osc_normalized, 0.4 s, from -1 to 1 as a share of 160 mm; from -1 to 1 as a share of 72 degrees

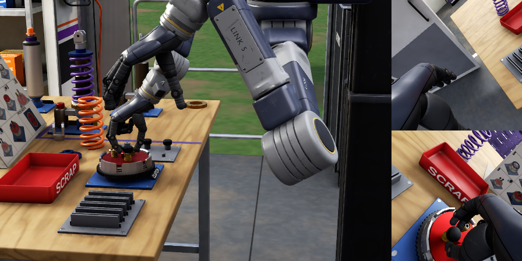R 462 -90 89, 0 -1 -100, 99 16 0, 27, tips 15 25 124, 24 68 125, 7 67 125, -10 40 66, -22 39 59. L 305 369 328, 0 0 -100, -100 0 0, 96, tips 15 12 123, 21 -106 124, 4 -106 125, -13 -107 122, -28 -104 102. Base. Camera 61 1433 603, 14 -95 -29, -99 -15 -1

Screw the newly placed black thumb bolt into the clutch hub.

[-0.002, -0.004, 0.002, 0.000, -0.002, -0.128, 0.59, 0.001, 0.012, 0.006, 0.001, 0.013, 0.001, -0.006, 0.011, 0.001, 0.000, 0.000, 0.000, 0.000, 0.000, 0.000, 0.000, -0.002, 0.001, 0.000, 0.000, 0.000, -1.00, 0.000, 0.000, 0.000, 0.000, 0.000, 0.000, 0.000, 0.000, 0.000, 0.000, 0.000, 0.000, 0.000, 0.000, 0.000, 0.000, 0.000, 0.000]
